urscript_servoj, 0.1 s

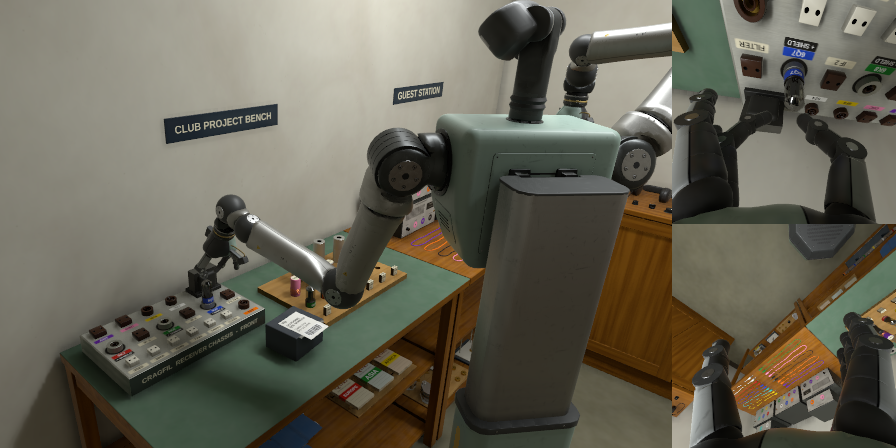R joints -9 137 24 121 -69 44 54, 416 -338 501, 0 0 -100, 0 100 0, 126, tips 0 -75 145, 23 74 147, 0 74 147, -23 74 147. L joints 12 10 52 100 -13 -91 -84, 441 650 166, 29 29 -91, -73 68 -1, 28, tips 0 24 143, 23 -80 145, 0 -21 145, -23 -84 143. Torso joints 871. Base. Camera -843 501 845, 91 -14 -38, -14 -99 4
servoj([-0.1544, 2.3994, 0.4128, 2.1062, -1.1984, 0.7636, 0.9338]) # right
rq_move(0) # right
set_thumb([0.000, -0.075, 0.145]) # right
set_index([0.023, 0.074, 0.147]) # right
set_middle([0.000, 0.074, 0.147]) # right
set_ring([-0.023, 0.074, 0.147]) # right
servoj([0.2090, 0.1692, 0.9124, 1.7383, -0.2260, -1.5802, -1.4580]) # left
rq_move(199) # left
set_thumb([0.000, 0.024, 0.143]) # left
set_index([0.023, -0.080, 0.145]) # left
set_middle([0.000, -0.021, 0.145]) # left
set_ring([-0.023, -0.084, 0.143]) # left
set_torso([0.871])
set_base([0.000, 0.000, 0.0000])

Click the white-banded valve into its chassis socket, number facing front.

servoj([0.1683, 0.1440, 0.7969, 1.8134, -0.1977, -1.6134, -1.3693]) # left
rq_move(181) # left
set_thumb([0.000, 0.027, 0.144]) # left
set_index([0.023, -0.094, 0.136]) # left
set_middle([0.000, -0.026, 0.146]) # left
set_ring([-0.023, -0.097, 0.134]) # left
set_base([0.000, 0.000, -0.0003])
